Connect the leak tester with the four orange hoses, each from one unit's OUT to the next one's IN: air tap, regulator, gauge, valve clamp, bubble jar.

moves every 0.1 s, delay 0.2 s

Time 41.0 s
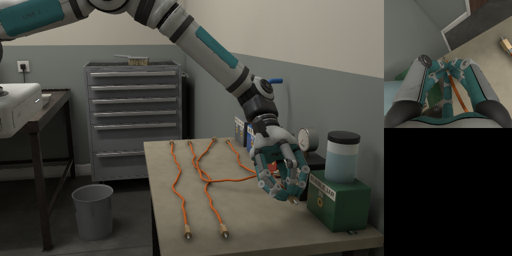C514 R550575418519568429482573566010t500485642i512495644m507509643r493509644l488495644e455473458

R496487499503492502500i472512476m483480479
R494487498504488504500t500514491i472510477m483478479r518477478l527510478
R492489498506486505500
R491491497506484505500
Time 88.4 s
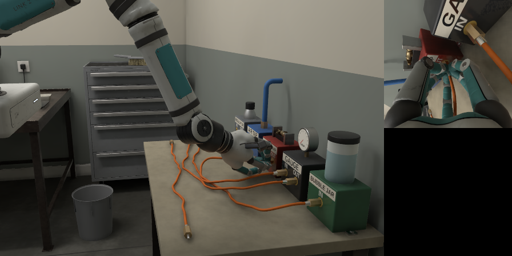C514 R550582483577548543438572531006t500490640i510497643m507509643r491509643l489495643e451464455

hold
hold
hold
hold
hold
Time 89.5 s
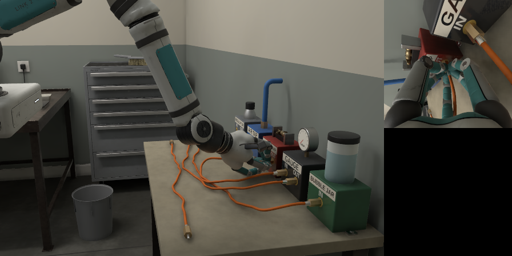C514 R550582483577547543438572531009t500487641i511496643m508509642r491509643l488494643e451464455

R490491495i504498501m502504501r498504501l496499501
R483486493m499500500r501500500
R475479494501498502500i499500500m499499500r501499500
R470472499502495503500t500501500
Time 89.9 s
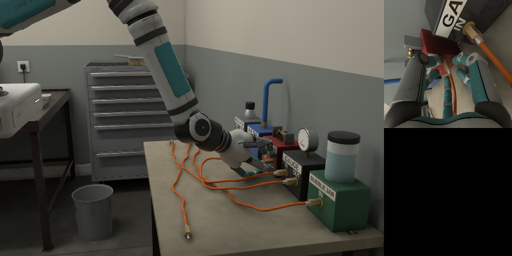C514 R548580482577547543438572531040t500472647i527491647m517523647r483523647l473491647e450462454

R469474514501489506500
R472480530499484509500
R476488538494482511500
R480493541488482511500
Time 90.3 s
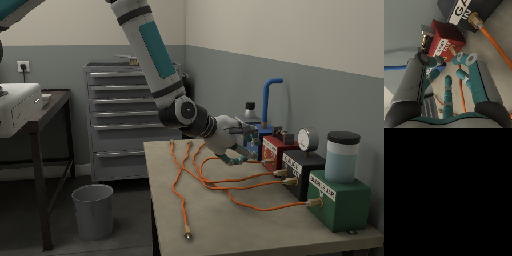C514 R536570483571550550432569527038t500473647i526491647m516522647r484522647l474492647e442450452

R483496541483483509500
R485497539480484506500
R486497538480485503500
R488497539481484501500
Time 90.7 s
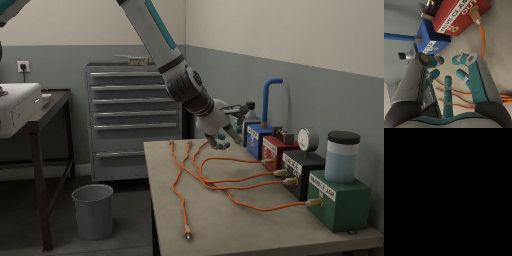C514 R526568500548568555420560497038t500473647i526491647m516522647r484522647l474492647e435443460

R488498542485482501500
R489498544490480503500
R490498543493478508500
R492498541494478511500
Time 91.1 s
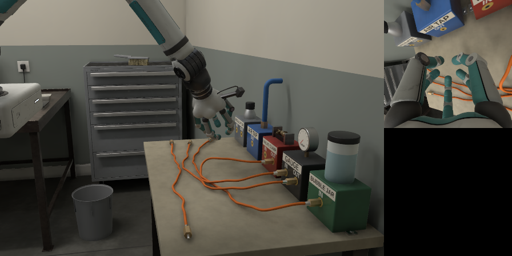C514 R521567517535583544424553462038t500473647i526491647m516522647r484522647l474492647e431441470

R493499539491478512500
R493499539487479512500
R494499539483482509500
R495501541481484504500
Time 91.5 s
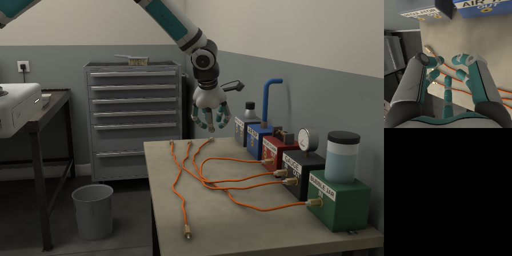C514 R516567535509591541435536434038t500473647i526491647m516522647r484522647l474492647e435448479

R495503540482487499500
R497506536485491496500
R499509526489494495500
R501512516493496496500
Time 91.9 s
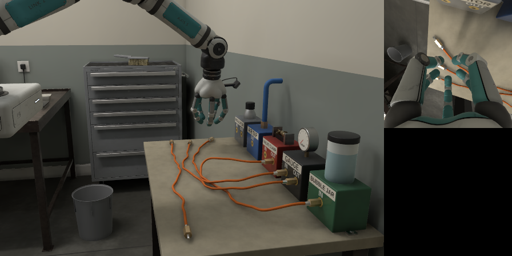C514 R513568553495599515451511413038t500473647i526491647m516522647r484522647l474492647e438461495

R501509508
R501504502500500499500
R500500500
R499499499500500499500
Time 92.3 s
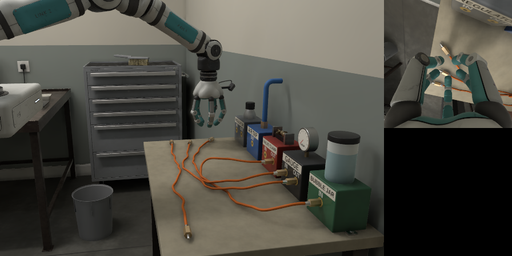C514 R513573561500600503457503410038t500473647i526491647m516522647r484522647l474492647e438470502

hold
hold
hold
hold
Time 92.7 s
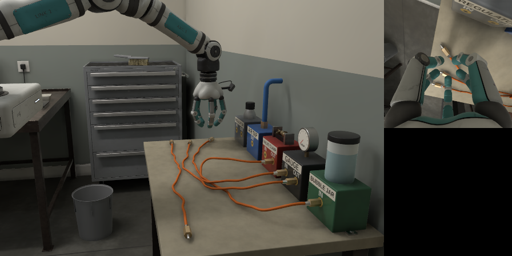C514 R513573561501600503457503410038t500473647i526491647m516522647r484522647l474492647e438470503

hold
R499499498
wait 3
R499500498
R500502498
R501503498500501500500
R501505498
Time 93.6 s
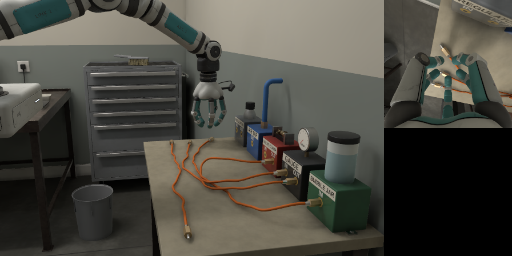C514 R513574561501600503457503410038t500473647i526491647m516522647r484522647l474492647e438470503

R502511502
R503518506
R503522506
R501521503
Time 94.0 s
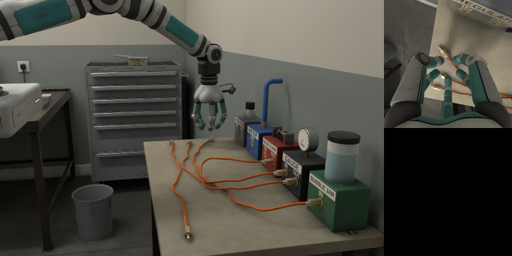C514 R514577561501600503456503410038t500473647i526491647m516522647r484522647l474492647e439473503

R500516501
R499510500
R500505499
R499504499
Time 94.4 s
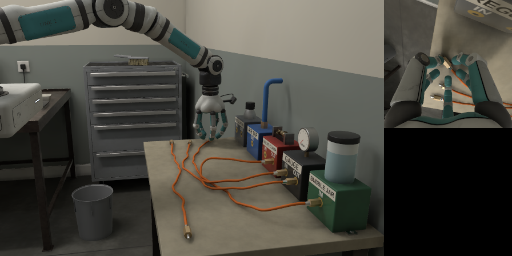C514 R515586563501600503456503410038t500473647i526491647m516522647r484522647l474492647e440480505

R499504499
R499504498t500499500
R499502498
hold
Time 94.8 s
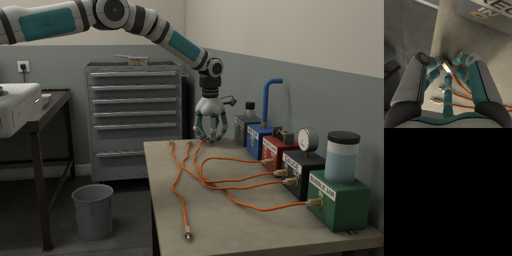C514 R515588564501600503456504410038t500473647i526491647m516522647r484522647l474492647e441482506

hold
Ri497501500m498497500r502497500l503501500
Ri495502500m497496500r503495500l505501500
R499500499m497496500l505502500
Ri495502500m497495500r503495500l505502500
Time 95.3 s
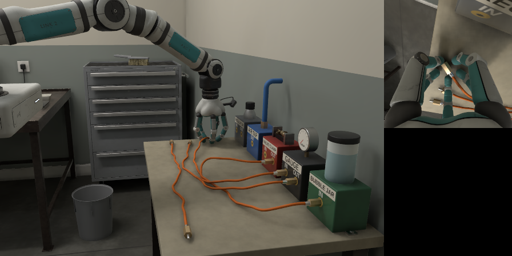C514 R516589563501600503456504410037t500473646i525491647m515521647r485522647l474492647e441482506

Ri495502500m497496500r503496500l505502500
Rt500503499i496502498m497496498r503496498l504501498
Rt500504499i496501497m498497497r503496497l504501497
Ri498501498
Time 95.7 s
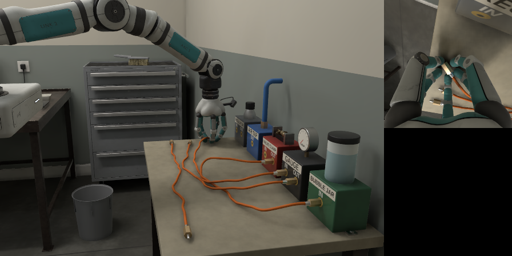C514 R516589564501600503456504410029t500473646i519494647m512516647r488516647l480494647e441482506

hold
Rr501499499
hold
hold
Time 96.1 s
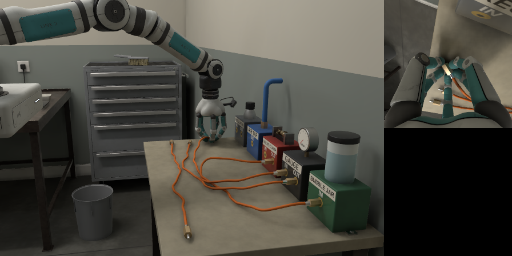C514 R516589564501600503456504410024t500475646i516495644m511515645r490514645l484495644e441482506

R499499499
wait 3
R499499499504500498500
R498497498510500495500
R498496497514500493500
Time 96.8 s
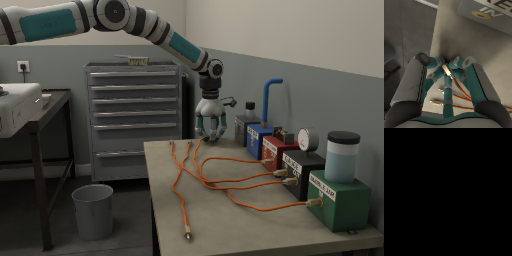C514 R516589564501600503456504410024t500475646i516495644m511515645r490515645l484495644e441482506

R498496496516500492500
R498497496516501492500
R498497496516501492500m498499500l500500501
R498497497514500492500
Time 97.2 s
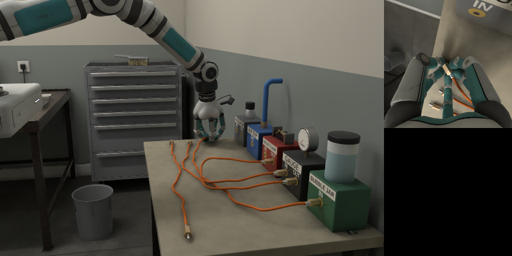C514 R515588564510597522458524413024t500476646i516495644m511515645r490514645l484495644e439471501

R498497496512500493500
R498498497511500494500t500502499
R499498497508500496500i499500500r502498499
hold
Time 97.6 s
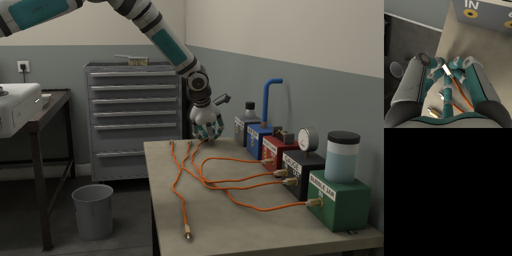C514 R515587563520589541461546420024t500476646i516495644m510515645r490514645l484495645e438463496

hold
R499499499501500500500
R499499499
Rm498498499l501500499
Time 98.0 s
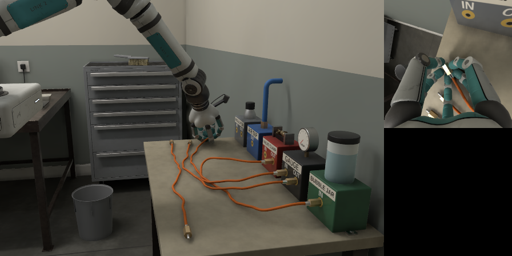C514 R515587563523585547462553424024t500476646i515495644m510515646r490514645l484495645e438462495

R499498500502499499500t500506498i495501498m495494497r505495497l505502497
R498498499505500497500t500509496i491503495m493491494r507491494l509503495
R498499497508500496500
R498499497508500496500
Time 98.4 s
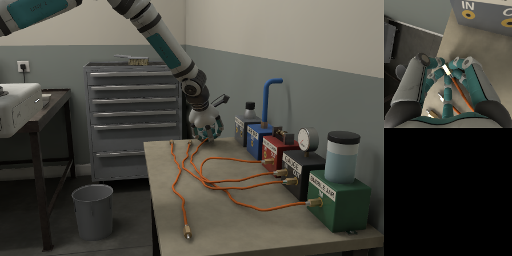C514 R515587563523584549463554425023t500476646i515495644m510514645r490514645l485495644e439462494

R499499497509500495500i494502497l506502497
R498498497511500494500
R499498496511500494500
R500498497507500496500
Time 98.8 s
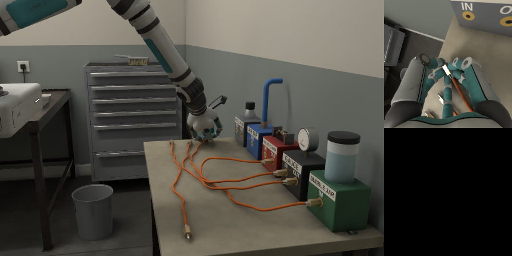C514 R515587562528576558466565432021t500477645i513496643m509513645r490513645l487496643e439462492

hold
hold
hold
R499497499t500514493i487505491m490486490r511487490l513505492
